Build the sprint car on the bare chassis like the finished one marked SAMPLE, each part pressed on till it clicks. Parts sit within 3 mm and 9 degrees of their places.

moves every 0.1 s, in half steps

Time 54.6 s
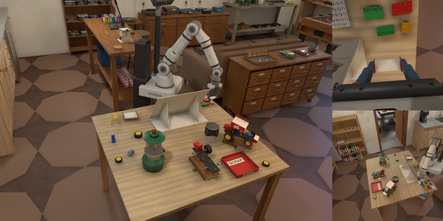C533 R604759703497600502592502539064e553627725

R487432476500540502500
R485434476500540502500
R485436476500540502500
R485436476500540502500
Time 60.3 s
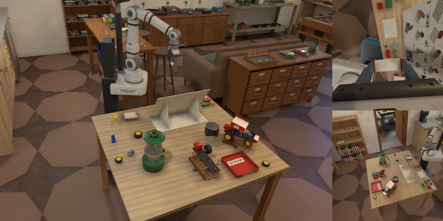C533 R520698717500600500536500407064e441614759

B439493564
B439492561
B439491557
B441492552
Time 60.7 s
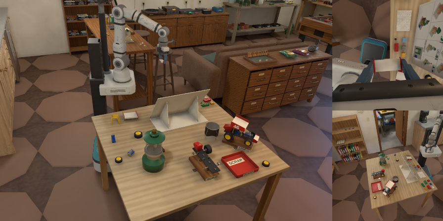C533 R497698731500600500552500414064e416614759

R500500500 B444493547
B445492540
B448492536
R499500496 B451493533
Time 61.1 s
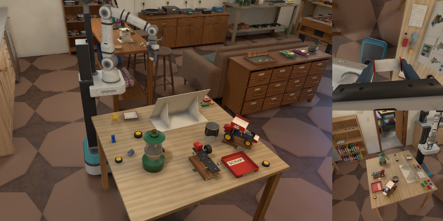C533 R478698739500600501562500422064e393614756

B454493529
B457492526
B462493524
B466493522
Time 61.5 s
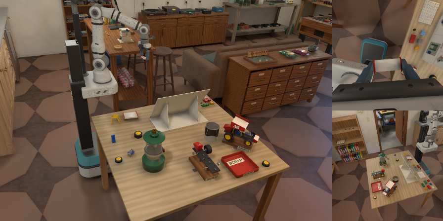C533 R462698743500600500569500428064e375614752

B470492516
B475492512
R502500500 B480493508
B484492504
